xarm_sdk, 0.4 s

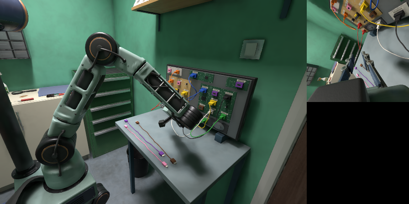R 518 -63 176, 48 82 -30, 51 -54 -67, 30. Base. Camera -14 -516 488, 65 67 -37, 72 -69 2
arm.set_servo_cartesian([518.0, -63.1, 175.9, -114.1, -43.0, -13.5])
arm.set_gripper_position(185)
base.move(0.0, 0.0, 0.0)

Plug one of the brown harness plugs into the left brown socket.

arm.set_servo_cartesian([497.0, -20.9, 156.2, -130.7, -50.6, 8.9])
base.move(0.2, 0.0, 0.0)
